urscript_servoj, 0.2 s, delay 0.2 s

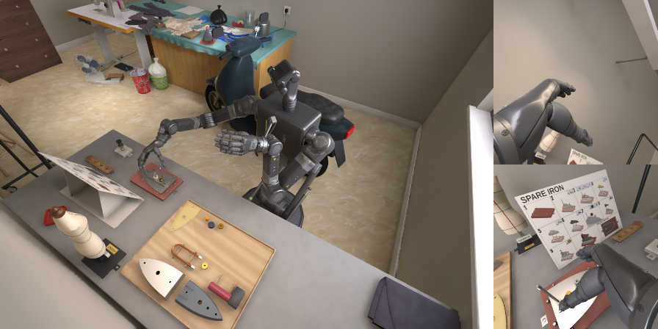R joints 32 50 -5 94 51 -61 63, 599 -401 134, 43 57 -70, 78 -63 -3, 96, tips 15 -12 123, 21 106 124, 3 106 125, -12 107 122, -27 103 103. L joints 51 -12 -19 131 -2 -63 77, 462 1 508, 53 -83 16, -69 -54 -49, 96, tips 15 12 123, 21 -106 124, 4 -106 125, -13 -107 122, -28 -104 102. Torso joints 245. Base. Camera 910 509 1088, -51 -44 -74, -68 74 3
servoj([0.5562, 0.8709, -0.0889, 1.6469, 0.8931, -1.0598, 1.0945]) # right
rq_move(0) # right
set_thumb([0.015, -0.012, 0.123]) # right
set_index([0.021, 0.106, 0.124]) # right
set_middle([0.003, 0.106, 0.125]) # right
set_ring([-0.012, 0.107, 0.122]) # right
set_little([-0.027, 0.103, 0.103]) # right
servoj([0.8817, -0.2119, -0.3278, 2.2949, -0.0369, -1.1059, 1.3451]) # left
rq_move(0) # left
set_thumb([0.015, 0.012, 0.123]) # left
set_index([0.021, -0.106, 0.124]) # left
set_middle([0.004, -0.106, 0.125]) # left
set_ring([-0.013, -0.107, 0.122]) # left
set_little([-0.028, -0.104, 0.102]) # left
set_torso([0.245])
set_base([0.000, 0.000, 0.0000])

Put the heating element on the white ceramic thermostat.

servoj([0.8734, 0.8973, -0.2343, 1.6190, 0.9095, -1.3298, 1.0125]) # right
set_thumb([0.016, -0.012, 0.123]) # right
set_index([0.022, 0.106, 0.124]) # right
set_middle([0.004, 0.105, 0.125]) # right
set_little([-0.028, 0.103, 0.103]) # right
set_base([0.000, 0.000, 0.0002])
